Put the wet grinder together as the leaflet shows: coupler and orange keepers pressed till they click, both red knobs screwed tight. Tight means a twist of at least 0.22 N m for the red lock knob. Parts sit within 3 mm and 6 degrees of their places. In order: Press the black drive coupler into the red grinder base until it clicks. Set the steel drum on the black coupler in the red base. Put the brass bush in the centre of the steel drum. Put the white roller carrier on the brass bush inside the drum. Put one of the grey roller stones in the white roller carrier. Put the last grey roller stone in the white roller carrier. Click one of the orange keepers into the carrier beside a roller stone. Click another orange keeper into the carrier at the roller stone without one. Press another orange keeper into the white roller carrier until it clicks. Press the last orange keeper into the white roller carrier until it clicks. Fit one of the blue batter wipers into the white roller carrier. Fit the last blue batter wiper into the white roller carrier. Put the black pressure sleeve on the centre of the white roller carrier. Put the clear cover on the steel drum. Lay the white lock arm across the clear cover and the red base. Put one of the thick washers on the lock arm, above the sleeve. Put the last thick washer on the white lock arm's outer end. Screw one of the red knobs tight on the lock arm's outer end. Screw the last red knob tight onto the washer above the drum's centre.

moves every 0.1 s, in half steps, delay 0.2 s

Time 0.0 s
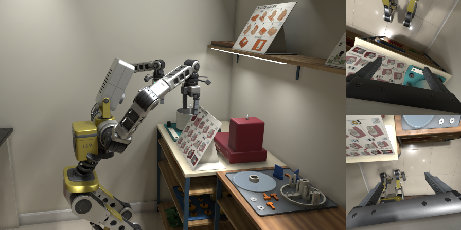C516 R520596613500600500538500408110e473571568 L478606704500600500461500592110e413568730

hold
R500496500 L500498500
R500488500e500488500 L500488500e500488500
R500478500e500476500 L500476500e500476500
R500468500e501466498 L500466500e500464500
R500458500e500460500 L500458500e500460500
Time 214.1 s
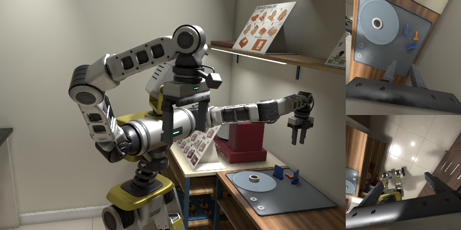C516 R507559420500600500434500425110e445534443 L648628594500600500593500536036e593576548

hold
hold
hold
L503518511500498500508
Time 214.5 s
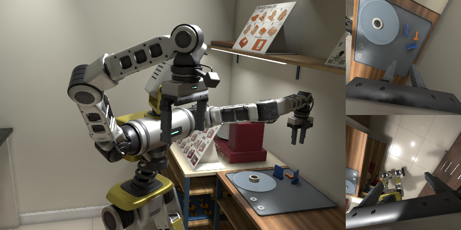C516 R507558420500600500434500425110e445534443 L648628594500600500593500536036e593576548

L508540523500496500500
L514564537500492500500
L518580545500490500500
L520596552500488500500
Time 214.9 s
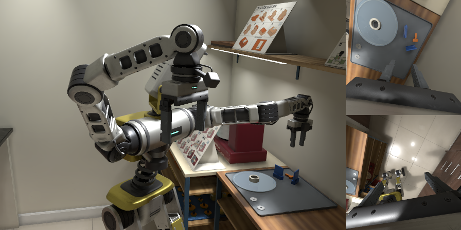C516 R507558420500600500434500425110e445534443 L649635599500600500592501539044e595580552

L519602556501486498500
L518594551501488498500
L515578542501490498500
L512560531501492498500
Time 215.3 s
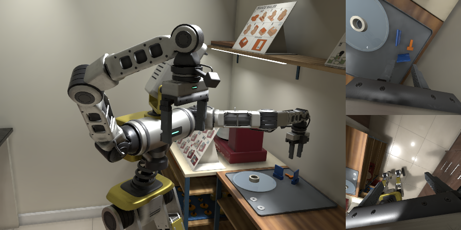C516 R507558420500600500434500425110e445534443 L653656610500600500588500547044e598592564

L508542523
L506528514500498500500
L504518507500498500500
hold
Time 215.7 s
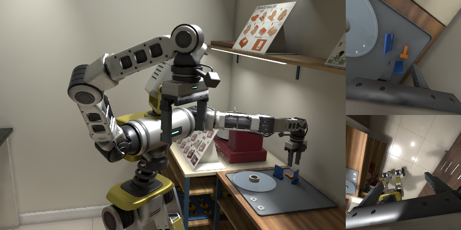C516 R507558420500600500434500425110e445534443 L655666615500600500586500550044e599598572

L500502500
hold
L500500500
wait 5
L498500501
hold
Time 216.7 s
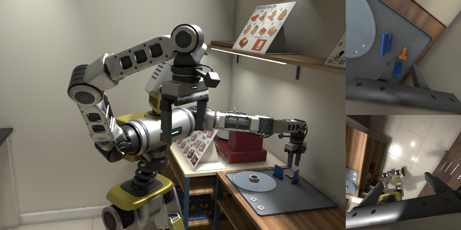C516 R507558420500600500434500425110e445534443 L655667615500600500586500551044e598599573

L500500500
hold
hold
hold
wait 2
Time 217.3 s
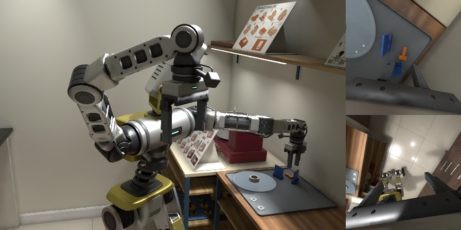C516 R507558420500600500434500425110e445534443 L655667616500600500586500551044e598599573

L500518500
L500538500
L501552498
L498556499500498500500
L498550499
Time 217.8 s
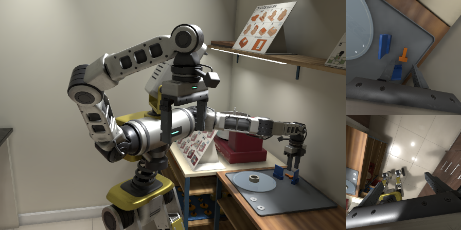C516 R507558420500600500434500425110e445534443 L655674615500600500586500551044e598603574

L500538500
L500524500
L500514500
L500506500
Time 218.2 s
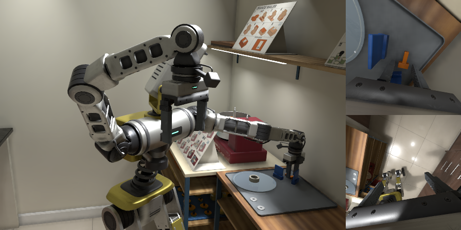C516 R507558420500600500434500425110e445534443 L655682615500600500586500552044e597608577

L500502500
hold
hold
L500500500500500500497
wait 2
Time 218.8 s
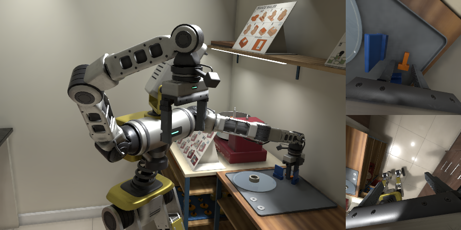C516 R507558420500600500434500425110e445534443 L655683615500600500586500552042e597608577

L500500500500500500497
hold
L500500500500500500497
hold
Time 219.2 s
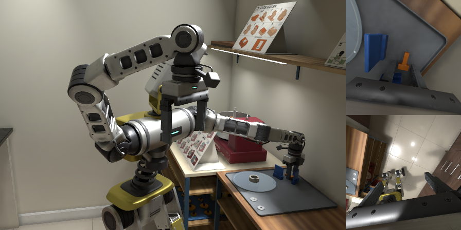C516 R507558420500600500434500425110e445534443 L655683615500600500586500552038e597608577

L500500500500500500497
hold
L500500500500500500497
hold
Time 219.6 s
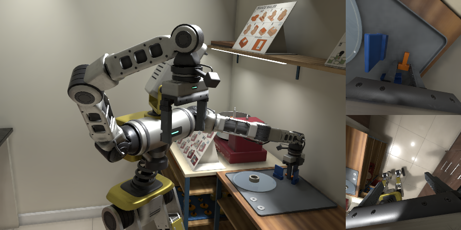C516 R507558420500600500434500425110e445534443 L655683615500600500586500552032e597608577

L500500500500500500497
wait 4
L498482499
L496460501
L489436503500494500500
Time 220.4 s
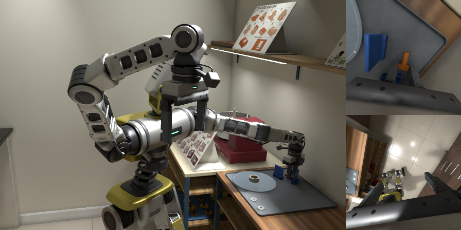C516 R507558420500600500434500425110e445534443 L655683615500600500586500552028e597607577

L481422509500486500500
L471406512500480500500
L465396513499476502500
L463392514499474502500
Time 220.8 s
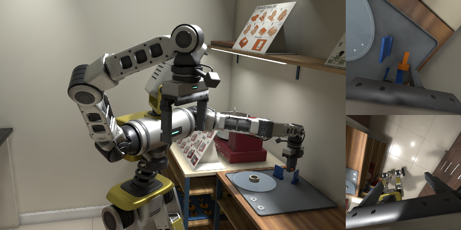C516 R507558420500600500434500425110e445534443 L652669617501600500582500557028e599597569

L462392516501474502500
L460392515502476501500
L460392515500476500500
L460394515499478502500
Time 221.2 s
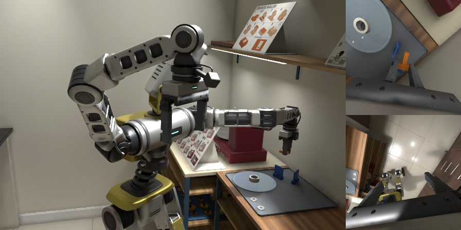C516 R507558420500600500434500425110e445534443 L644645620500600500570500571028e598584564

L462400516499480502500
L469414512499482502500
L474430509500484500500
L481450507500490500500
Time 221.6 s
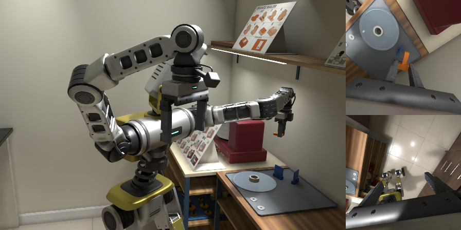C516 R507558420500600500434500425110e445534443 L636623623500600500558500582028e596573563

L486464506499492502500
L491476503
L495486503500496500500
L498494501
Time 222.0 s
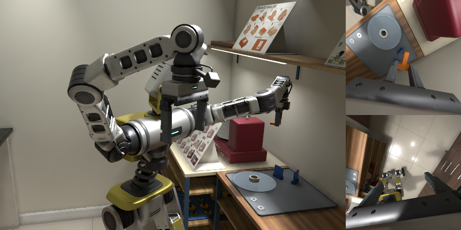C516 R507558420500600500434500425110e445534443 L632613624500600500551500586028e594569564

hold
L500500500
hold
B499500499
B494500494
B484500486
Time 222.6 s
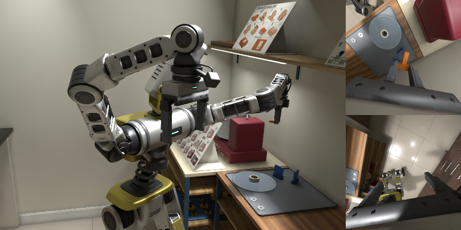C516 R507558420500600500434500425110e445534443 L631612625500600500550500587028e594568564

B473501475
R493498502 L498498501 B462501464
L498498500 B452502455
B445502448
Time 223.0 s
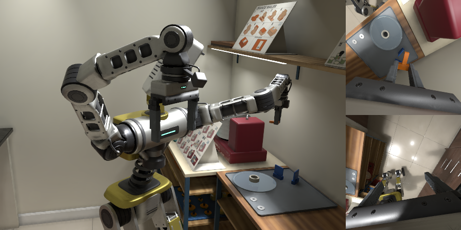C516 R495559424500600500430500429110e431534453 L630612622500600500555500584028e588568563

L498500500 B439503443
L500500500 B435504439
B433504437
B433504436
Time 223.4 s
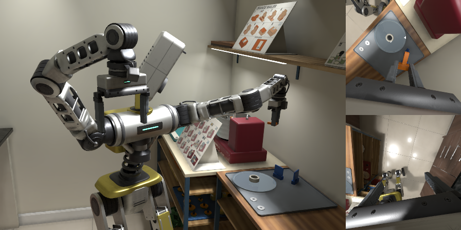C516 R459559440500600500419500441110e400534480 L624612613500600500567500574028e573569562

R500500500 B435504438
R500500500 B439504442
B445503448
B452502455
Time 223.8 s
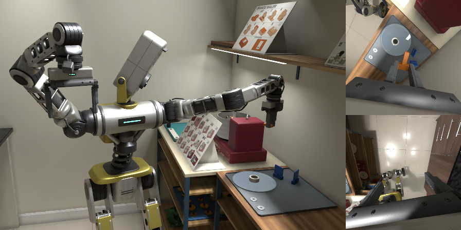C516 R421559467500600500410500457110e371534516 L616611606500600500580500560028e556568565

B461501463
L502502500 B471501473
R503500497 B483500483
R505500497 L502502501 B492500494
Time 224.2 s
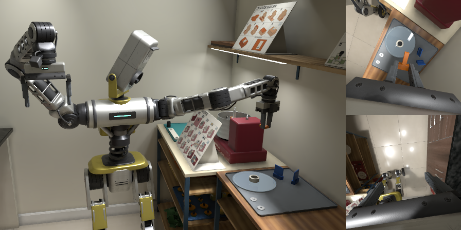C516 R399558489500600500405500469110e357534541 L609611602500600500587500550028e547568568

B491500503
B480500511
B465499517
R498496509 B452499522
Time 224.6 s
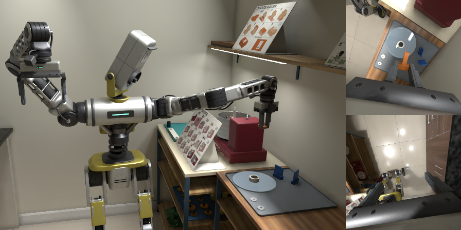C516 R397559493500600501405500470110e356534545 L608612604500600500587500549028e545568574

R499498504 B443499526
L500500502 B438498529
L500500502 B437498530
B440498529
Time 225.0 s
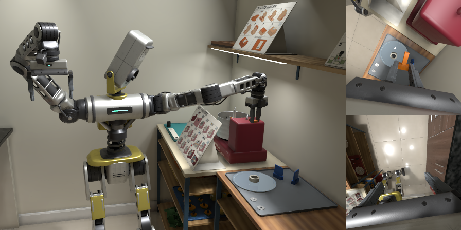C516 R398558511500600500407500463110e353534561 L601612637500600500584500555028e540568604

B446499526
B456499522
B467499516
L501500494 B481500509
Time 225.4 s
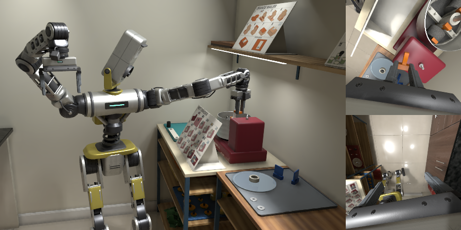C516 R398558532500600500410500456110e349534577 L590612674500600500579500561028e532568634

hold
hold
hold
hold
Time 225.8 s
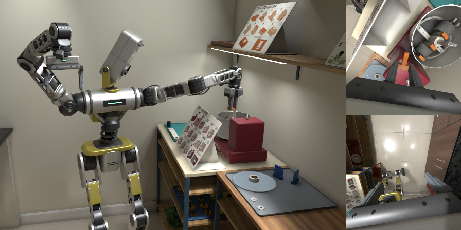C516 R397558538500600500411500454110e348534581 L586612684500600500577500563028e530568640

hold
hold
hold
L507500512492502495500
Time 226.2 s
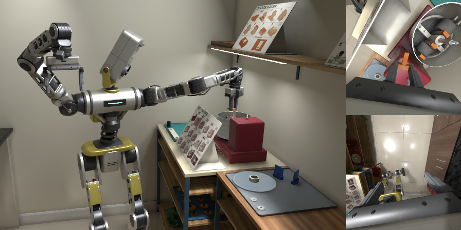C516 R398558537500600500411500454110e349534580 L586612684500600500578500563028e530568640

L516498527483506487500
L527500542474510480500
L534500554466514475500
L539500561458514471500
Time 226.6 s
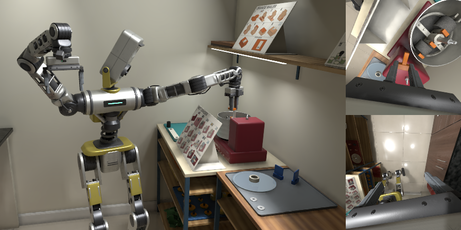C516 R398558537500600500411500454110e349534580 L589611687506599492579501561028e532565647

L541502567456514471500
L537504559460514473500
L530506550466512478500
L521504535475508484500
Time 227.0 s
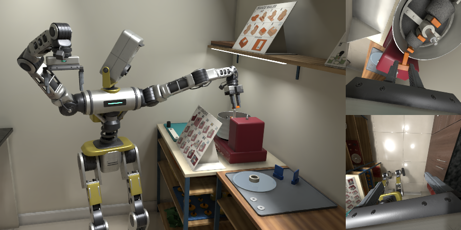C516 R398558537500600500411500454110e348534580 L597612700522589461586501552028e536562672

L514504525481506487500
L511502515487504491500
L505502512494502496500
L497500516504500502500
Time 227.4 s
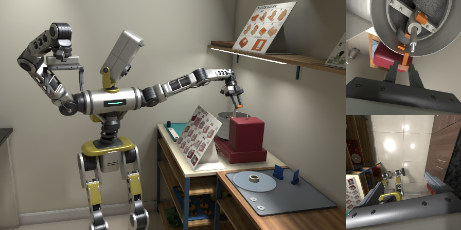C516 R398558537500600500411500454110e348534580 L601613707529578445589500546028e536565686

L492498521512500505500
L492494521525500512500
L491492519538500519500
L491490519544500523500
